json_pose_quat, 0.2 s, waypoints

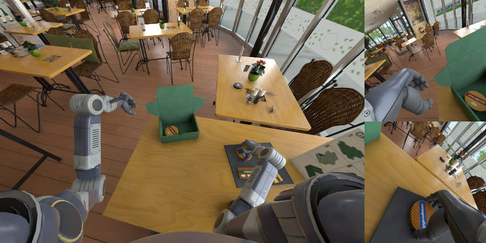R 388 -380 23, 0 0 -100, 97 -25 0, 79, tips 16 2 125, 21 96 127, 4 95 125, -12 92 122, -28 92 108. L 553 222 248, 16 -27 -95, -99 -7 -15, 28, tips 15 -25 124, 21 -68 125, 4 -69 125, -13 -69 121, -28 -71 109. Base. Head -3 52. Camera 108 -4 696, 62 -3 -78, -5 -100 0
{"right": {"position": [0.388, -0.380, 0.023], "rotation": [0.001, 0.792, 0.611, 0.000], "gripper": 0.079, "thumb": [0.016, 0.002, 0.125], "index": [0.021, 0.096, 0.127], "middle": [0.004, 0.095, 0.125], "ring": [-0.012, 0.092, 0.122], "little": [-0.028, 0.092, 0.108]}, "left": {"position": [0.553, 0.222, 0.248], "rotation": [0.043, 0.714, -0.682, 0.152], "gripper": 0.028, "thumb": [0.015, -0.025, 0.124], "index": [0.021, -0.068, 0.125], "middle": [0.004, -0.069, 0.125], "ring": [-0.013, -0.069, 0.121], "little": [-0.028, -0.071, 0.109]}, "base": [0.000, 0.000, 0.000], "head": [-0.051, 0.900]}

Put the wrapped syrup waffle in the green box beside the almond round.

{"right": {"position": [0.388, -0.379, 0.050], "rotation": [0.000, 0.792, 0.611, 0.000], "gripper": 0.064, "thumb": [0.016, 0.013, 0.126], "index": [0.021, 0.094, 0.127], "middle": [0.004, 0.086, 0.125], "little": [-0.027, 0.095, 0.108]}, "left": {"position": [0.553, 0.221, 0.248], "thumb": [0.015, -0.026, 0.124]}, "head": [-0.049, 0.899]}
